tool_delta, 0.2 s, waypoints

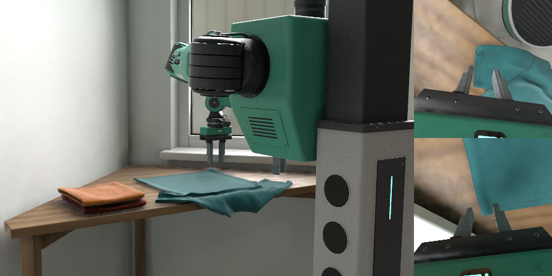R 34 296 1838, 0 100 -1, -84 0 -55, 37. L 238 298 1642, 0 100 -1, -53 -1 -85, 37. Base. Camera 347, 0 12 99, 100 -1 0

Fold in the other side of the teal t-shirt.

R498500517500500500500 L500499517500500499500 B500500500
